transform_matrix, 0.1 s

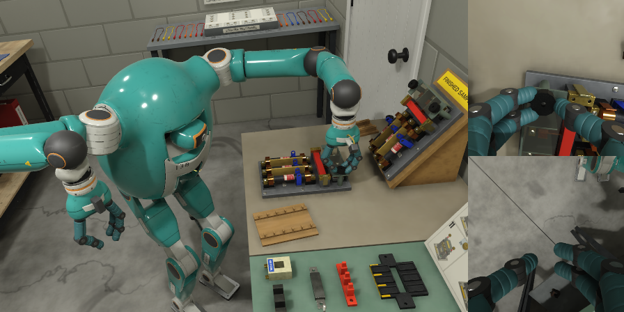R 330 -405 173, 0 0 -100, -5 100 0, 17, tips 0 -17 145, 12 16 146, -12 16 147. L 562 193 76, -1 0 -100, -67 -75 0, 15, tips 0 16 144, 12 -17 146, -12 -14 145. Base. Camera 965 -595 772, -59 56 -59, 74 66 -11
right matrix: -0.999 -0.049 -0.002 0.330 -0.049 0.999 -0.001 -0.405 0.002 -0.001 -1.000 0.173; gripper: 0.017; thumb: 0.000 -0.017 0.145; index: 0.012 0.016 0.146; middle: -0.012 0.016 0.147
left matrix: 0.746 -0.666 -0.009 0.562 -0.666 -0.746 0.004 0.193 -0.010 0.003 -1.000 0.076; gripper: 0.015; thumb: 0.000 0.016 0.144; index: 0.012 -0.017 0.146; middle: -0.012 -0.014 0.145
base: 0.000 0.000 0.000

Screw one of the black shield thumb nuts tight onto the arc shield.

right matrix: -0.999 -0.049 -0.002 0.330 -0.049 0.999 -0.001 -0.405 0.002 0.000 -1.000 0.173; gripper: 0.016
left matrix: 0.514 -0.858 -0.007 0.562 -0.858 -0.514 0.003 0.193 -0.006 0.004 -1.000 0.077; gripper: 0.000; thumb: 0.000 -0.025 0.113; index: 0.012 0.021 0.124; middle: -0.012 0.016 0.128
